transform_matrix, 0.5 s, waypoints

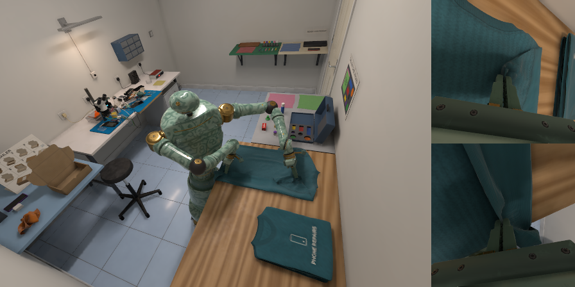R 278 100 834, 8 -36 -93, 65 -69 32, 3. L 554 448 838, 61 -5 -79, 53 -72 45, 4. Base. Camera 1089 -227 1884, -70 25 -67, 45 88 -14
right matrix: 0.754 0.652 0.081 0.278 0.631 -0.686 -0.362 0.100 -0.181 0.324 -0.929 0.834; gripper: 0.003
left matrix: 0.595 0.525 0.609 0.554 0.690 -0.722 -0.050 0.448 0.413 0.449 -0.792 0.838; gripper: 0.004
base: 0.000 0.000 0.000

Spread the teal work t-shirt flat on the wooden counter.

right matrix: 0.750 0.656 0.085 0.270 0.639 -0.684 -0.352 0.108 -0.173 0.318 -0.932 0.831; gripper: 0.018
left matrix: 0.601 0.519 0.608 0.545 0.684 -0.727 -0.055 0.459 0.413 0.449 -0.792 0.831; gripper: 0.019
